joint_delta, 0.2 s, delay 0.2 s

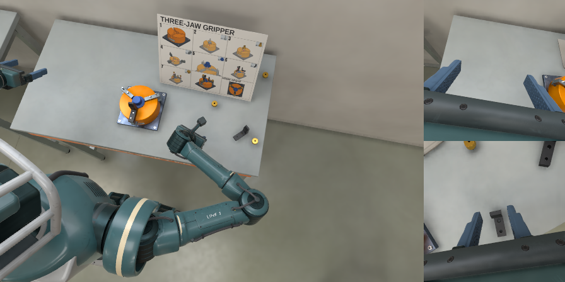R joints 50 60 -74 126 -142 83 85, 419 -256 84, 41 -14 -90, -32 -95 0, 44. L joints 10 41 16 122 -135 85 7, 488 384 239, 74 -6 -67, -8 -100 0, 110. Torso joints 492. Base. Camera 150 -385 1079, 25 7 -97, 23 -97 -1

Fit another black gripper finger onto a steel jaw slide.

R489490470475470472517500 L501501500500501501500500 B500500500
